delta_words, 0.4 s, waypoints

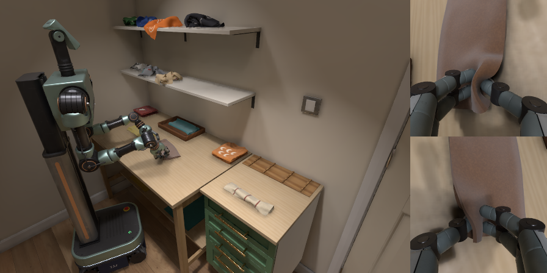R -284 789 1212, 18 81 55, 83 -43 36, 3, tips 0 -10 144, 12 9 145, -12 10 146. L -369 795 1391, 63 73 -27, -76 50 -42, 5, tips 0 11 143, 12 -10 144, -12 -13 146. Base. Camera 816, -1 48 88, 100 3 0

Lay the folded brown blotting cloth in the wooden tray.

R right 2 up 6 away 1 tipaway 0 close 3t500506497i500495498m500494498 L right 2 up 8 away 1 cw 2 tipleft 1 close 5t500495499i500503500m500507498 B500500500
